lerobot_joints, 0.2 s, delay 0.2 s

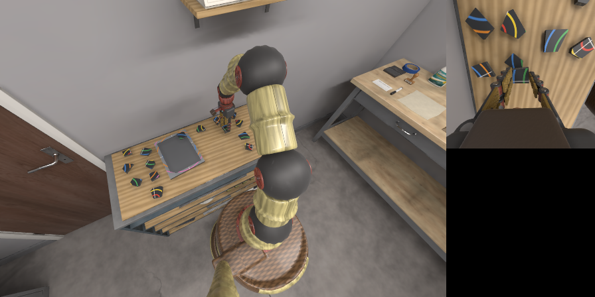R joints 13 18 33 87 -1 41 70, 598 -136 82, 0 -1 -100, -99 -13 0, 40. Torso joints 274. Base. Camera 40 159 870, 46 -23 -86, -44 -90 0
{"j1.pos": 13.2, "j2.pos": 18.3, "j3.pos": 33.4, "j4.pos": 86.6, "j5.pos": -1.0, "j6.pos": 41.3, "j7.pos": 70.3, "grip.pos": 30, "t1.pos": 274.1, "forward.pos": 0.0, "left.pos": 0.0, "turn_left.pos": 0.0}

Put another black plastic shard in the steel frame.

{"j1.pos": 1.2, "j2.pos": 21.0, "j3.pos": 32.3, "j4.pos": 83.5, "j5.pos": -0.5, "j6.pos": 42.9, "j7.pos": 82.9, "grip.pos": 26, "t1.pos": 274.1, "forward.pos": 0.0, "left.pos": 0.0, "turn_left.pos": 0.0}
